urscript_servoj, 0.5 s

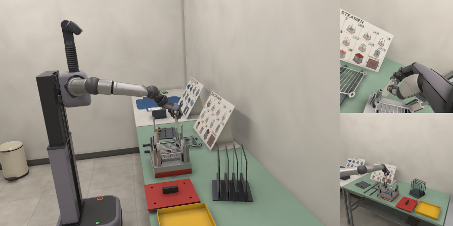R joints 116 65 48 69 -66 -35 20, 611 -406 1033, 16 33 -93, 94 -34 4, 10, tips 13 29 104, 20 51 105, 4 51 105, -8 36 47. Torso joints 826. Base. Camera 363 -1840 1503, 14 95 -29, 98 -17 -6
servoj([2.0301, 1.1342, 0.8449, 1.2026, -1.1434, -0.6048, 0.3560])
rq_move(225)
set_thumb([0.013, 0.029, 0.104])
set_index([0.020, 0.051, 0.105])
set_middle([0.004, 0.051, 0.105])
set_ring([-0.008, 0.036, 0.047])
set_torso([0.826])
set_base([0.000, 0.000, 0.0000])

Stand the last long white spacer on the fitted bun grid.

servoj([1.8120, 1.0976, 0.8599, 1.1490, -1.0241, -0.4225, 0.2472])
rq_move(255)
set_thumb([0.014, 0.043, 0.099])
set_index([0.018, 0.043, 0.103])
set_middle([0.005, 0.043, 0.101])
set_base([0.000, 0.000, 0.0001])
